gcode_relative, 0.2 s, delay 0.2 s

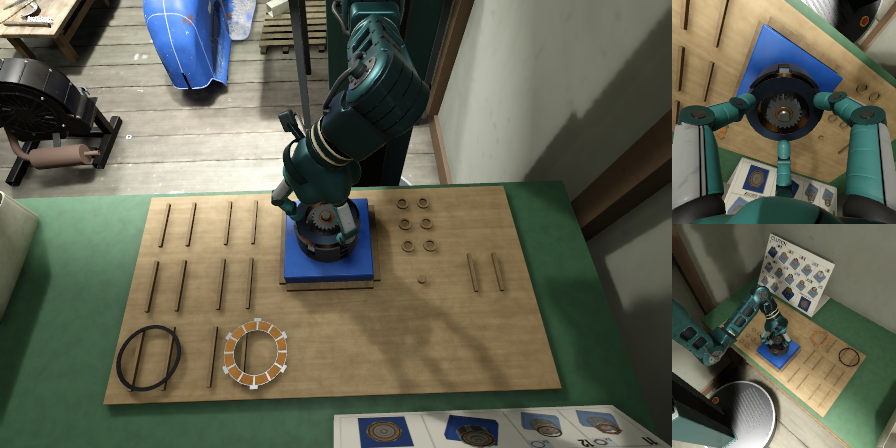R 378 3 953, 0 0 -100, -27 96 1, 77, tips 0 -45 152, 41 24 153, -41 24 152. Base. Camera 645 93 1450, -45 -12 -89, -24 97 -1

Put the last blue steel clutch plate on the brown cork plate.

G91 G1 X0.2 Y0.0 Z-3.9 A0.0 B0.0 C0.0 S62.4
